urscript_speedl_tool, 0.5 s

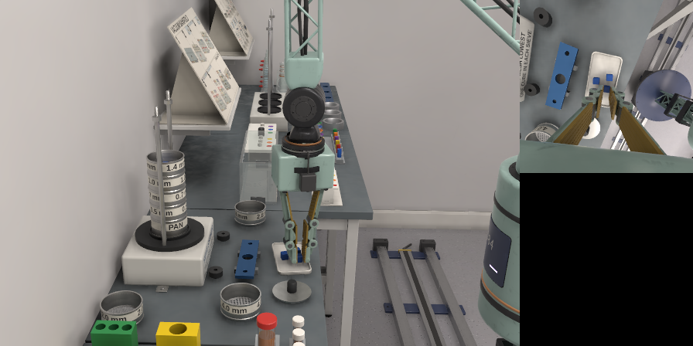R 90 667 1195, 0 100 0, 99 0 16, 15. Camera 703, 0 37 93, 100 0 0

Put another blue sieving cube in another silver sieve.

speedl(in_tool([-0.006, -0.010, -0.047, 0.00, 0.00, 0.00]), a=5)
rq_move(241)
